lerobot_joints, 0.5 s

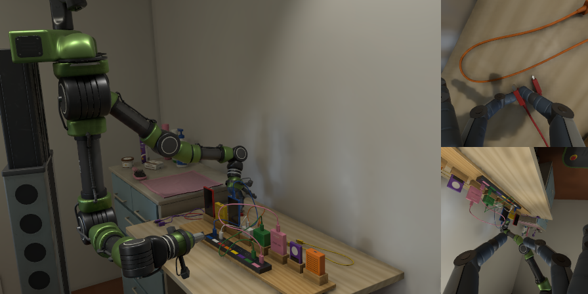R joints 74 -9 111 90 -105 159, 316 -358 205, 36 85 -39, -90 22 -37, 66, tips 0 -21 146, 12 103 128, -12 21 146. L joints 16 40 39 24 -105 24, 656 318 18, 21 -7 -97, -72 -69 -11, 51, tips 0 15 143, 12 -104 128, -12 -2 142. Torso joints 627. Base. Camera 147 -1556 748, 22 95 -23, 97 -23 -5
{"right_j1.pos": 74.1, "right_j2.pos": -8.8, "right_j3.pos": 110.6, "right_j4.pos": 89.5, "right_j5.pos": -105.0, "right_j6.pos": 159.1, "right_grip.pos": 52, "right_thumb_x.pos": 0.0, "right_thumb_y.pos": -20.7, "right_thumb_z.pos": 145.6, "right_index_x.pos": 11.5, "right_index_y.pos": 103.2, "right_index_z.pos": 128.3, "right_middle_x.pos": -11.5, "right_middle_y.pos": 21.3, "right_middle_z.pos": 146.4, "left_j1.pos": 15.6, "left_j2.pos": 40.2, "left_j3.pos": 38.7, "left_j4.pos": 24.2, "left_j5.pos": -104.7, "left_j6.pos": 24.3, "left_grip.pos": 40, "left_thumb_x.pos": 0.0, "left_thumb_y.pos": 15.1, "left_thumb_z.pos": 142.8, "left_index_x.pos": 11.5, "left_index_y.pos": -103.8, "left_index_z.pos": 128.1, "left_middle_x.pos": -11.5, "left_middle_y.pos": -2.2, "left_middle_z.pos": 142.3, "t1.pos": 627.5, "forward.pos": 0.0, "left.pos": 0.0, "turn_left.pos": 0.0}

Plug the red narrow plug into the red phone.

{"right_j1.pos": 67.1, "right_j2.pos": -9.0, "right_j3.pos": 115.6, "right_j4.pos": 89.0, "right_j5.pos": -106.1, "right_j6.pos": 150.3, "right_grip.pos": 53, "right_thumb_x.pos": 0.0, "right_thumb_y.pos": -20.7, "right_thumb_z.pos": 145.6, "right_index_x.pos": 11.5, "right_index_y.pos": 103.5, "right_index_z.pos": 128.1, "right_middle_x.pos": -11.5, "right_middle_y.pos": 21.3, "right_middle_z.pos": 146.3, "left_j1.pos": 16.8, "left_j2.pos": 32.3, "left_j3.pos": 56.6, "left_j4.pos": 29.1, "left_j5.pos": -109.7, "left_j6.pos": 30.3, "left_grip.pos": 29, "left_thumb_x.pos": 0.0, "left_thumb_y.pos": 6.3, "left_thumb_z.pos": 138.9, "left_index_x.pos": 11.5, "left_index_y.pos": -103.5, "left_index_z.pos": 127.9, "left_middle_x.pos": -11.5, "left_middle_y.pos": 11.0, "left_middle_z.pos": 135.3, "t1.pos": 627.5, "forward.pos": 0.0, "left.pos": 0.0, "turn_left.pos": 0.0}
